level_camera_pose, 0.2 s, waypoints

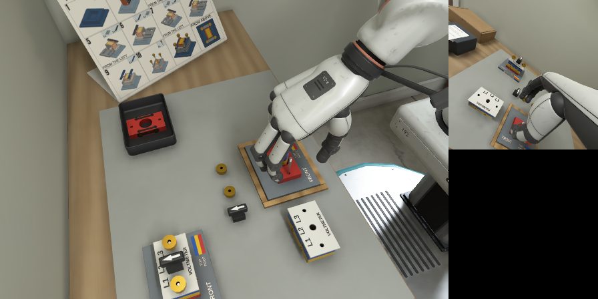R 116 486 342, 0 100 1, -96 0 -29, 73, tips 21 19 177, 33 113 178, 9 114 178, -14 57 94, -31 55 85. Camera 1426, -4 79 61, 100 5 0
R529621335500600501404500471073t500500500i500500500m500500500r500500500l500500500

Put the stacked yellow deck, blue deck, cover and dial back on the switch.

R532622323500600500405500470073i500501500r500499500
